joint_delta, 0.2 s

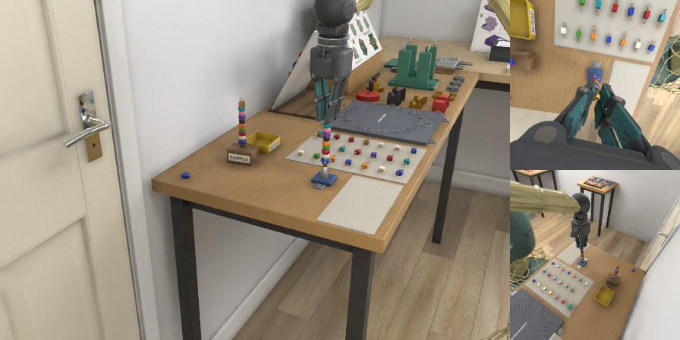R joints 153 33 36 111 135 70 166, 648 -186 176, 0 0 -100, -85 53 0, 11. Torso joints 431. Base. Camera 740 942 569, 6 -90 -43, -100 -6 -1

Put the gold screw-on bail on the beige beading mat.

R481521531500477520365489 B500500500
